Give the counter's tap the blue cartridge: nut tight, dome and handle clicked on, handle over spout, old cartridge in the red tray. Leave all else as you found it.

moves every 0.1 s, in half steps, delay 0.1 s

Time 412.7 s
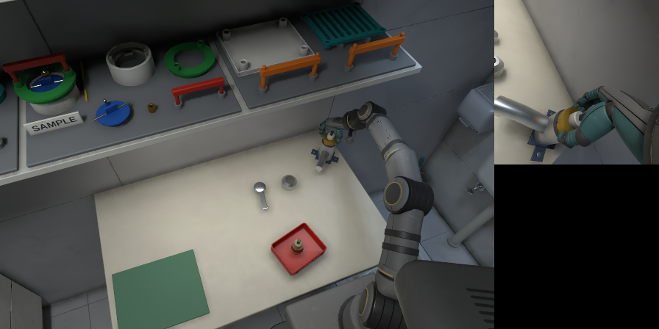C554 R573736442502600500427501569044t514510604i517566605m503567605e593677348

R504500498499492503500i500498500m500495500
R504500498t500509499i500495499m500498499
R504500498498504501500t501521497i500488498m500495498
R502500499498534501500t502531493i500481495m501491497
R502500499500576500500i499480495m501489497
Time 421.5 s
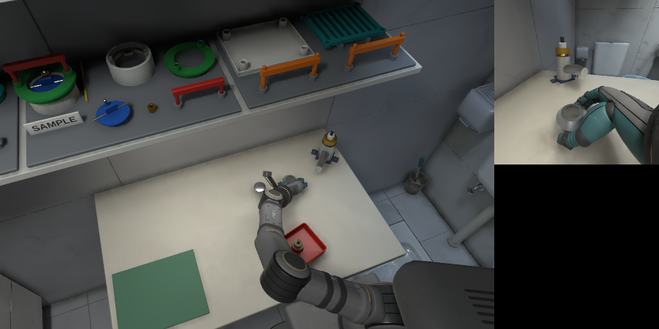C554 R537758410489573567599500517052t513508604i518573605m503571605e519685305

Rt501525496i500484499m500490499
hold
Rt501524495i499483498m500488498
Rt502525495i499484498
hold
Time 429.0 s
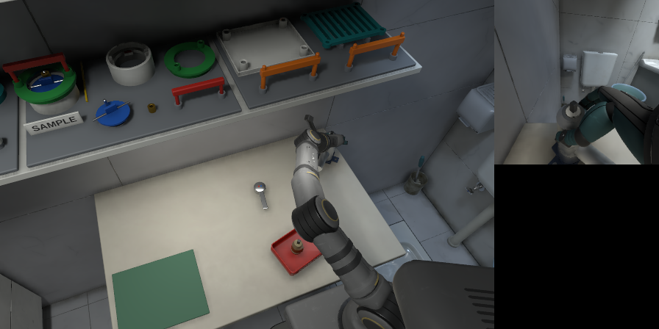C554 R573737442505577564600499495050t517508605i512570605m501570605e538682336

Rt499493499i501508500m501508500
Rt497487499i502513500m501513500
Rt496489500m501512500
Rt497495500i502507500m501506500
R502496499t498500500i504501500m501500500
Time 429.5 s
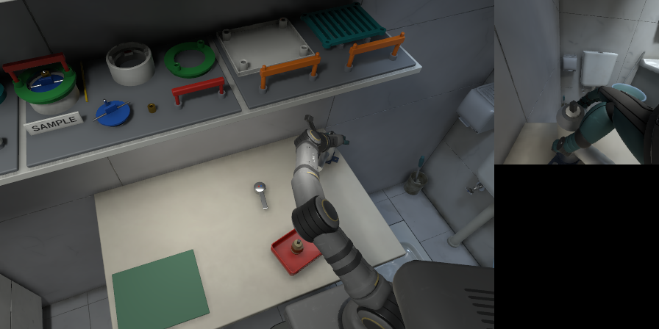C554 R573737442504577564600499495074t514496604i513583605m502583605e538682336

R500476491i504498500m501497500
R499456478i503496500
R489440463500498500500
R479440450500494500500t499506500i500497500m500497500
R454462435500486500500t499507500i500494500m500494500
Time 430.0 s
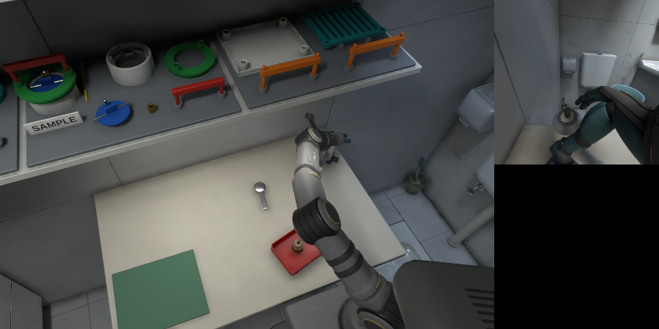C554 R573731439504576564600499495071t513497604i518581605m503581605e538678333

R430492425498478501500
R410520416498472501500t501514500i500491500m500495500
R399540412498470501500t500501500i500499500m500498500
R394550410500468500500
R390554410500466500500t500495500i500502500
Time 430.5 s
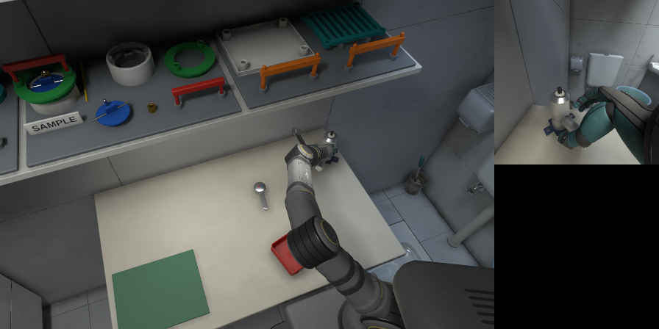C554 R557731424494577564599499511053t513508604i517573605m503574605e533670317

R390554410498466501500e475498413
R390556410498466501500e479502417
R392556411499466503500
R393556413499466503500
R400550419498468501500
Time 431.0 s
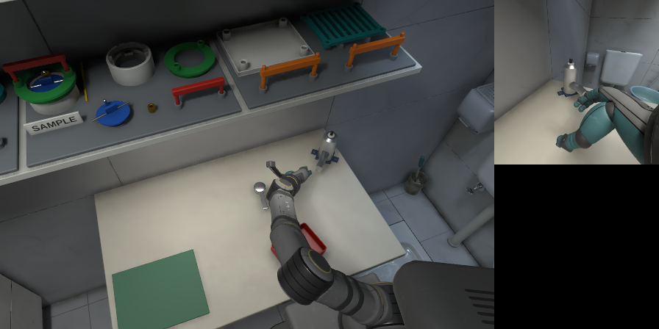C554 R535742406479576561594499533057t513505604i517574605m503574605e527670300

R411546427498472501500
R430534444498478501500
R451526461500486500500
R471514476500492500500
R483508488500494500500
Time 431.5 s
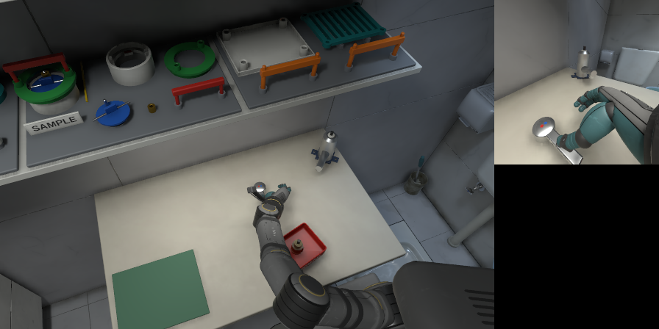C554 R519749394469577556588500548057t513505604i517574605m503574605e525674288

R493504494
R497502499
hold
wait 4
R492512521495498498500
R484524541492494497500
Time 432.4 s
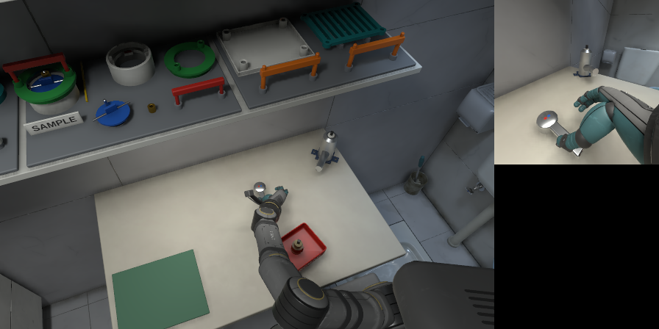C554 R518750393468577556587500550057t513505604i517574605m503574605e524674287

R476534553491494495500
R474536554494494496500t500502500i500497500m500497500
R474534548t500506500m500498500
R477532541t500502500
R485522529m500499500
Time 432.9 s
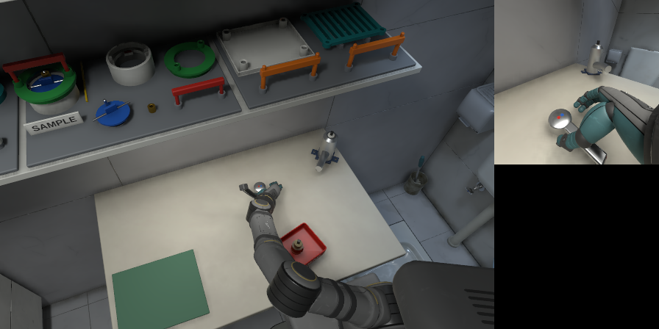C554 R513756401469580552585500552053t513506604i517572605m503573605e522678297

R492512517
hold
Rt500504500i500497500m500498501
Rt500506500i500495500m500495501
Ri500495500
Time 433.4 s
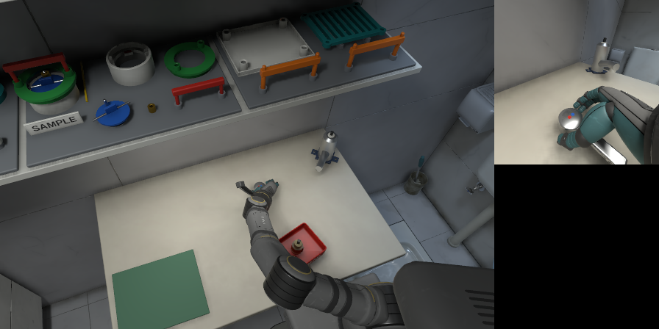C554 R512758404469580551585500552051t513508604i517571605m503571605e521681300

Rt500505500i500495500m500495500
Rt500499500i500495500m500495500
Ri500495500m500495500
Ri500501500
Rm499495500
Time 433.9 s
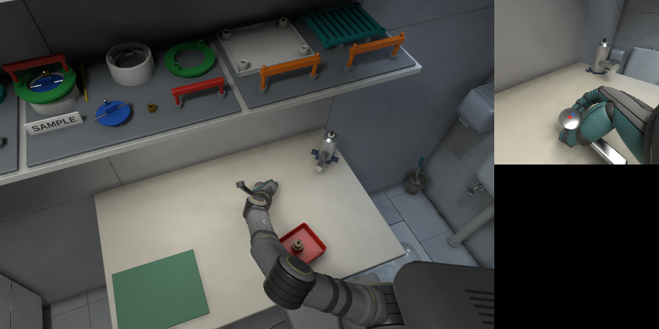C554 R512758405469580552585499552042t513511604i517564605m504568605e521681301

Ri500502500
Rm499495500
Rm500495500
Rm500495500
Rm500494500
hold
Rm499494499
Rm499494499
hold
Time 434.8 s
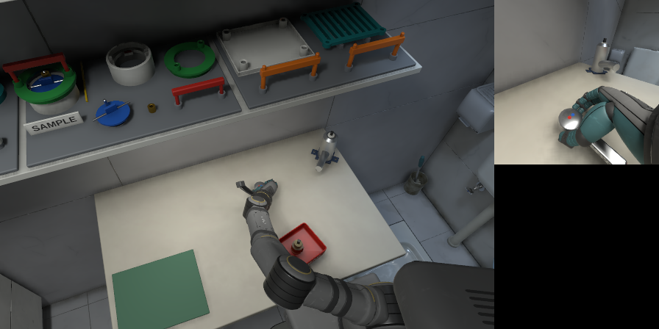C554 R512758405469580552585499553042t513510604i517566605m504564606e521681301

Rt500505500i500497500m500498499
Rt500512499i500493499m500496499
Rt501519497i500489498m500494498
Ri500490498m500492498
Rt501517497i500489498m499491498
hold
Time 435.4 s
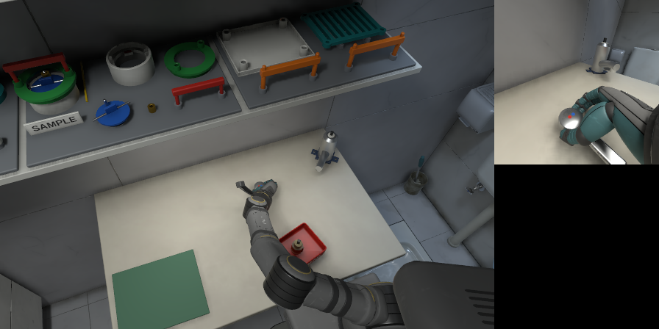C554 R512758405469580551585499553037t513514604i518564605m504563605e520681301

hold
R500478500m500491498
R505454502498502501500
R521432512498508501500t501515498i499491499m500493499
R542424524498516501500t501512498i499493499m500494499
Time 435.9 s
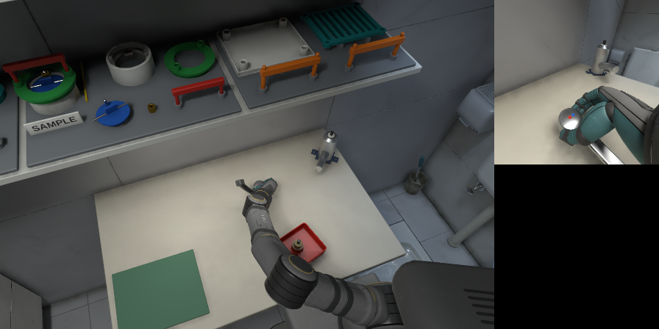C554 R511755405469580551585500552036t513513604i518563605m504562605e521679300

R564424538500522500500t501513498e532456527
R577426548500528500500t501515497i500491498
R592426556501532502500t501517497i500490498m500493498
R599426560501536502500t501518497
R607426563500538500500i500490498
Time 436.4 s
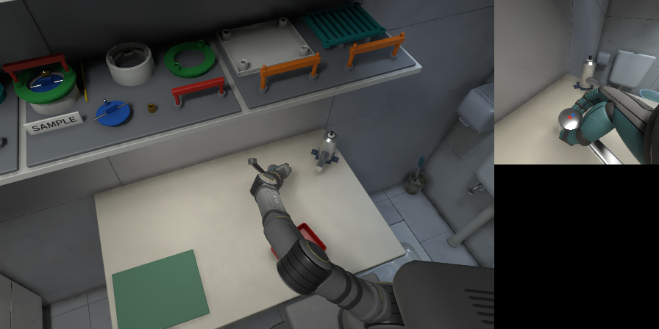C554 R525741413477580556593500538037t513513604i517563605m503562605e527671305

R608428566500540500500
R608430566500540500500
R608434566500538500500
R605440564500534500500
R601446561500532500500
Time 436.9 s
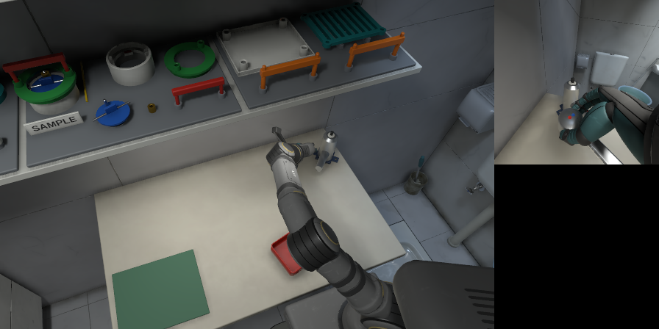C554 R546727425492580559599500513036t513513604i518563605m503562605e533669316

R595456557500528500500
R590464555500524500500
R584478551502518499500
R577492548
R567502539
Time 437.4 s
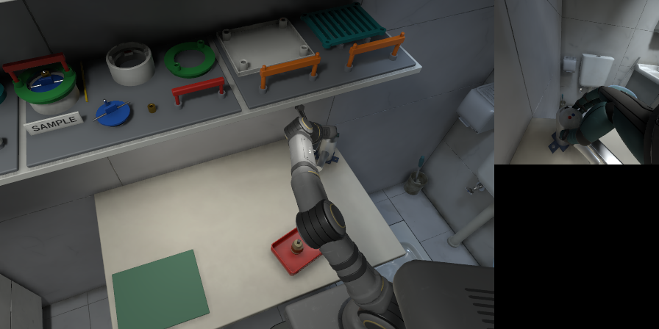C554 R564720436502580560600500496036t513513604i518563605m503562605e539672328

R555508532500502500500
R541508523
R526506514
R515502508
hold
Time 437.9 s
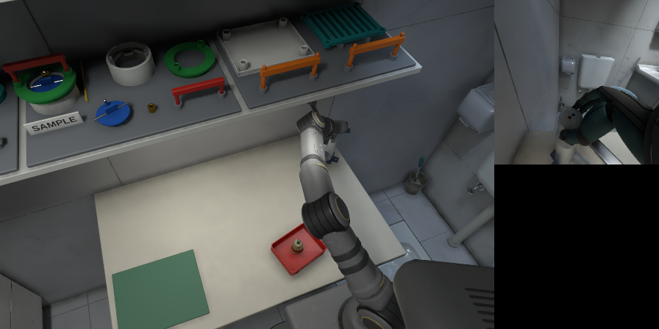C554 R573721441504580560600500494036t513513604i518563605m503562605e543674335

hold
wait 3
Rt500518496m501493498
hold
hold
R503502501495500503500
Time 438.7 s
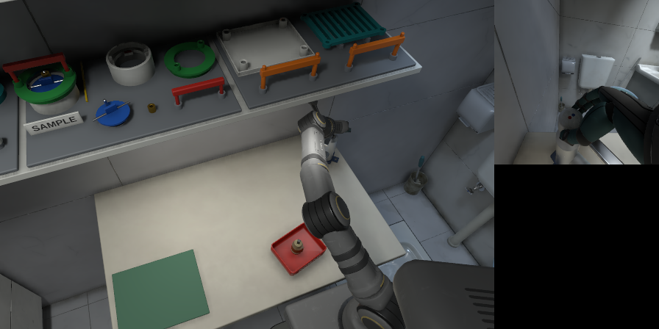C554 R573721442504580560600500494036t512513604i518563605m504562605e543675335

R503502501490498502500
R503504501485496505500
R504504500483496506500
R503506501
R503510501492498502500
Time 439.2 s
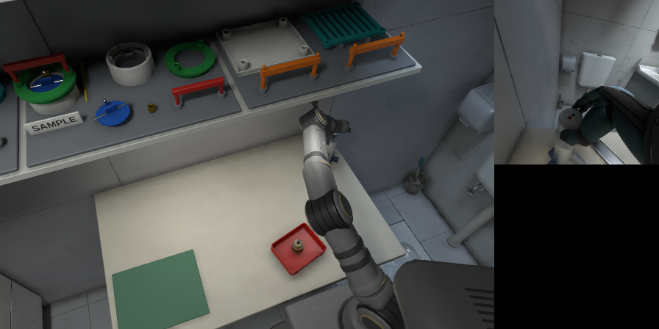C554 R573722442501584555600502495036t512513604i518563605m504562605e545674337

R500516500
R502518499
R502514499
hold
hold
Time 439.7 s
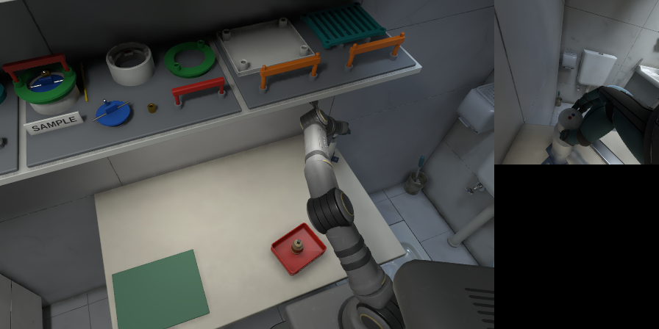C554 R574725442500586552600502496036t512513604i518563605m504562605e546675338

hold
hold
R502508499t503527493i499484496m500489497
R502514499t502525494i499485496m500491497
R502514499t501508499i500495499m500497499
Rt500499500i501501500m500501500
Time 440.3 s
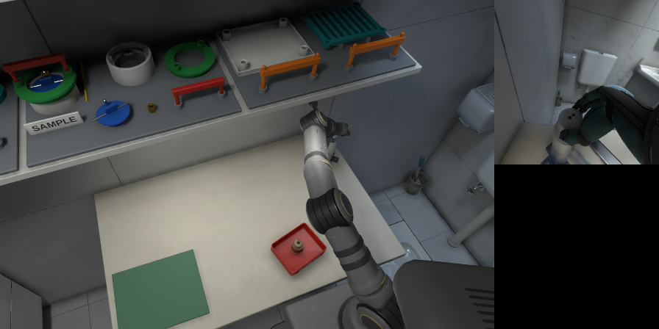C554 R574726441500586552600502496036t513513604i517562605m504562605e546676338

Rt500499500i501502500m500502500
Rt499499500i500502500m500502500
Rt499498500i500503500m500503500
R501500502t500495500i500506500m500507500
Rt500494500i500507500m500508500
Rt500497500
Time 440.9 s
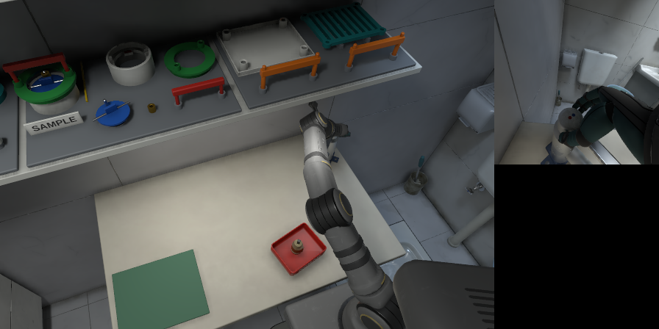C554 R574727441500586552600502496045t512509604i518567605m504567605e545676338

hold
hold
R500492500
R500484500
R502476499
R502470499498500501500t500504500i500496500m500497500
